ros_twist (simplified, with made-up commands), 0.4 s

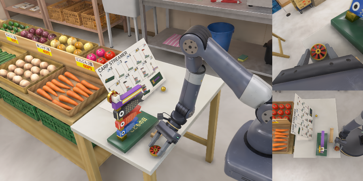R 461 186 26, 27 72 -64, 93 -36 -1, 55. Base. Camera -28 836 948, 53 -61 -59, -80 -60 -10

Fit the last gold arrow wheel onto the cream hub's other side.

twist: {linear: {x: 0.019, y: -0.004, z: 0.097}, angular: {x: -0.15, y: -0.30, z: 0.15}}
gripper: {position: 0.045}
cmd_vel: {linear: {x: 0.000, y: 0.000}, angular: {z: 0.000}}
